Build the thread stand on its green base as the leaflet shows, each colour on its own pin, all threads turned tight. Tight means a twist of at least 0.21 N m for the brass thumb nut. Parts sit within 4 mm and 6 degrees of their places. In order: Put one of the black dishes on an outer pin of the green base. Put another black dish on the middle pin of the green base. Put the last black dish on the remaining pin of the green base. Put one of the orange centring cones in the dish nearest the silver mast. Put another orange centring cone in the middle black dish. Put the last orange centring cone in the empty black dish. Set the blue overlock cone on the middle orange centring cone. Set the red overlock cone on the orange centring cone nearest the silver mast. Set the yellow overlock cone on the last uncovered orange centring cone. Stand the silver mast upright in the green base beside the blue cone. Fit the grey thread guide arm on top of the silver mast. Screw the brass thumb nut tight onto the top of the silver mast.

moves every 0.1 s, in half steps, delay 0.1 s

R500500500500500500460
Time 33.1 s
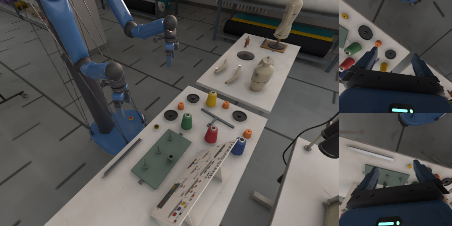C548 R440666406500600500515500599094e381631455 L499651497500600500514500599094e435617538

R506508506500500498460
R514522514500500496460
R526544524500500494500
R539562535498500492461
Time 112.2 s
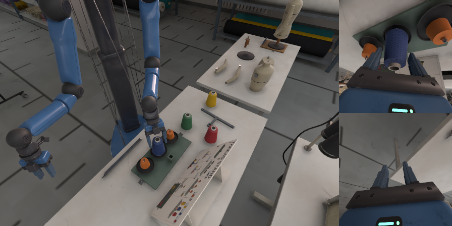C548 R363693327504598480598500519040e376643417 L483698374514593465593500538076e472642474

hold
L500488500
L500470500
L506446502500500500514
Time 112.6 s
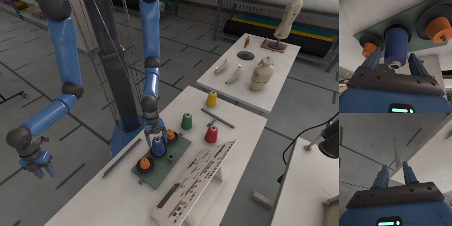C548 R363693327504598480598500519040e376643417 L483696373514593465593500538076e472642474

L514424504
L538432513
L570462523
L593490532
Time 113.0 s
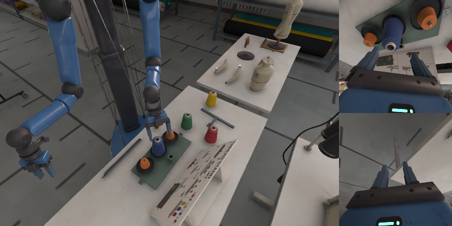C548 R363693327504598480598500519040e376643417 L489683375514592465593500537090e474642474

L601502532
L601506532
L599508532
L597508534
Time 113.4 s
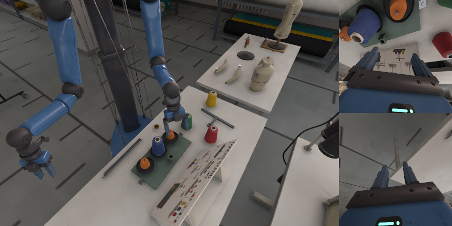C548 R363693327504598480598500519040e376643417 L511683382514593465593500537090e480643478

L597508534
L599508534
L601506532
L599506532
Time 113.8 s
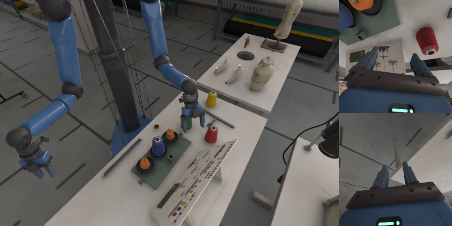C548 R363693327504598480598500519040e376643417 L533685389514593465593500537090e486642479

L597506532
L588508529
L574510525
L552516519
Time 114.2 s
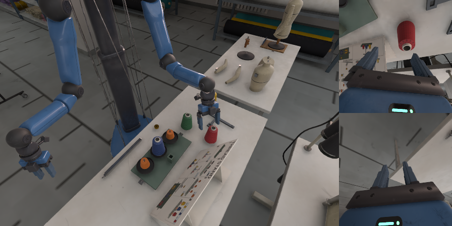C548 R363693327504598480598500519040e376643417 L554687396514593465593500537090e495640479

L530520511
L512518504
hold
L500500500
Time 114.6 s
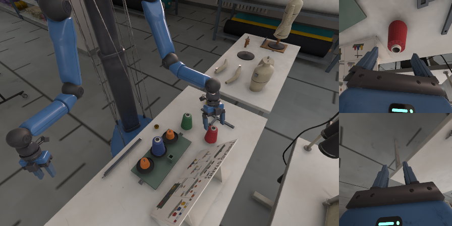C548 R363693327504598480598500519040e376643417 L560691398514593465593500537090e498639478

L500498500
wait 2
L500520500
L500540500
L500548500
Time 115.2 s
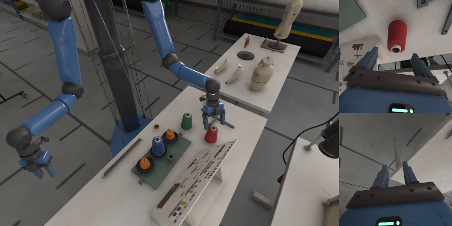C548 R363693327504598480598500519040e376643417 L560692397514593465593500538090e498639478

L500544500502500500500
L500536500
L500526500500500500460
L500516500498500500460
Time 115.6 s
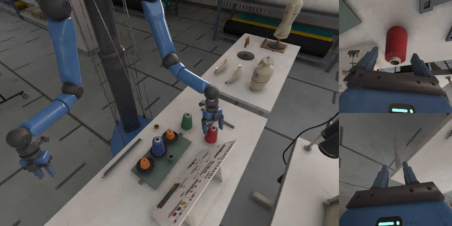C548 R363693327504598480598500519040e376643417 L560702397514593466593500537090e499638477

L498508502500500500460
L498502502500500500460
hold
L500500500
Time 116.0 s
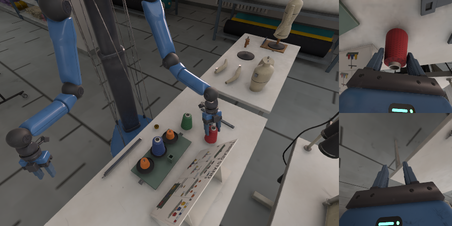C548 R363693327504598480598500519040e376643417 L560704397514593465593500537058e499638477

hold
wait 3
L496482498
L486466494
L462454479
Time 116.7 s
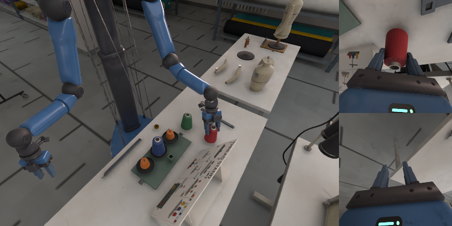C548 R363693327504598480598500519040e376643417 L559702397514593465593500537058e499639477

L439452467500502500500
L425450461
L419450459
L419450459500502500500
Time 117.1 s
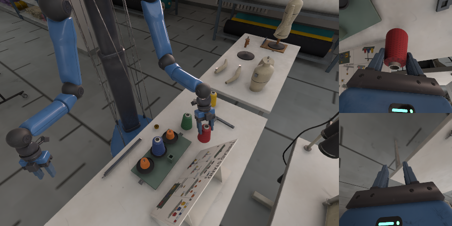C548 R363693327504598480598500519040e376643417 L545692390514593465593500537058e493640477

L421450459
L421450459
L419448459500502500500
L419448459
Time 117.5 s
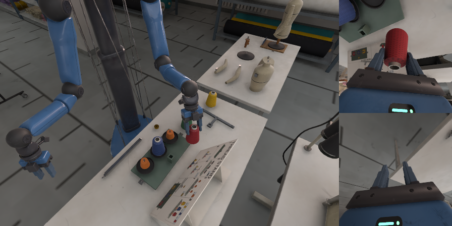C548 R363693327504598480598500519040e376643417 L527681381514593465593500536058e488640474

L419450459500502502500
L419450459
L421450459498502500500
L419450459
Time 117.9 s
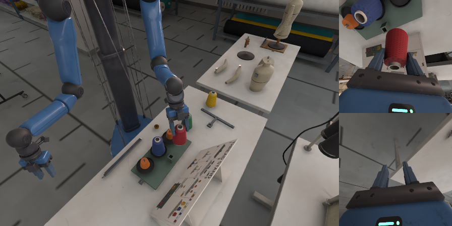C548 R363693327504598480598500519040e376643417 L509670372513593465594500535058e483638468

L419450459500502500500
L419452459
L417458459500504500500
L415482457
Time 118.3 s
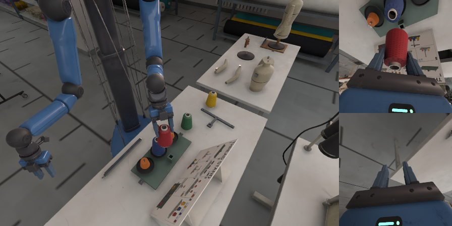C548 R363693327504598480598500519040e376643417 L491660363513593465594500534058e477634459

L415508457
L427540463
L442562471498502502500
L458568481
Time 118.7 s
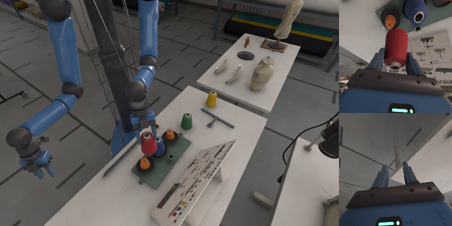C548 R363693327504598480598500519040e376643417 L474664354513593465595499532058e470629453

L470560487
L482544492
L490528496
L494512498
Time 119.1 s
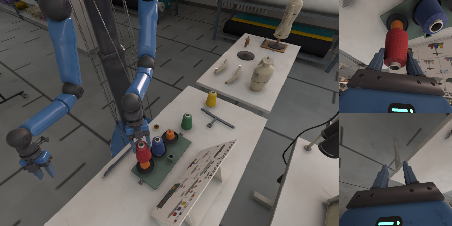C548 R363693327504598480598500519040e376643417 L468676351512593464595500532058e467628452

L498502500
hold
hold
hold
L500510500
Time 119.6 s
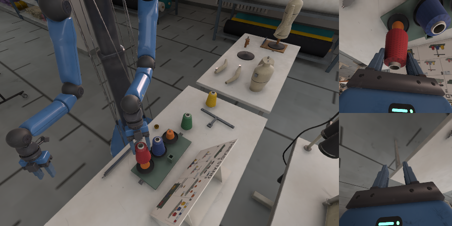C548 R363693327504598480598500519040e376643417 L467677351512593464595500532058e467628452

L500522500500500498500
L500532500
L498538502
L498546502
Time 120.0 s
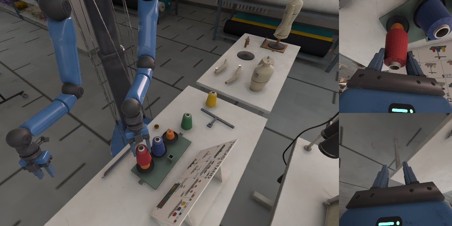C548 R363693327504598480598500519040e376643417 L467683351512593464595500532058e467628452

L500550502
L500548500498500500500
L500542500
L500532502
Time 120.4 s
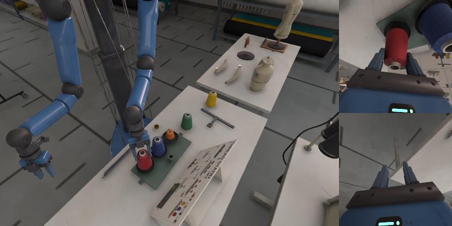C548 R363693327504598480598500519040e376643417 L467694351512592464595500532058e467628451

L500522502
L500510502
hold
hold
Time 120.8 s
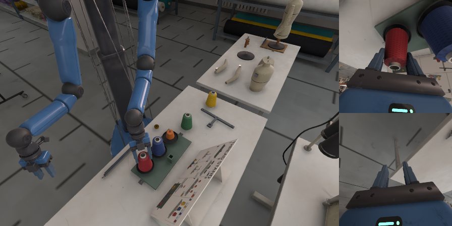C548 R363693327504598480598500519040e376643417 L467698351512592463595500532058e467627451

L500502500502500500518
hold
L500502502
hold
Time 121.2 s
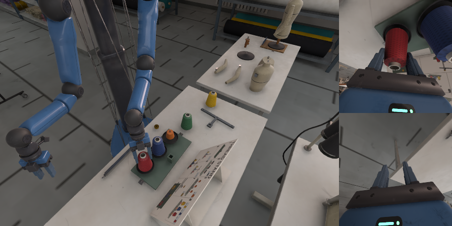C548 R363693327504598480598500519040e376643417 L467698351513592464595500532058e466627450

hold
hold
L500486500
L500466500
